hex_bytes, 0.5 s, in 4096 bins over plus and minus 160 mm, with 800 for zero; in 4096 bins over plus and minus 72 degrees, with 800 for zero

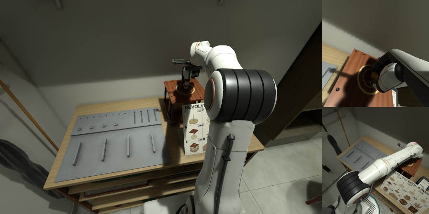R 160 486 745, -1 100 0, 6 0 100, 21, tips 21 46 176, 34 88 178, 8 88 178, -14 59 80, -31 59 73. Base. Camera 1568, 0 67 74, 100 0 0

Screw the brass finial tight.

80C8068007FD7FEB6EF4D8008008008008008008008008008008008007F880D7FB800800800
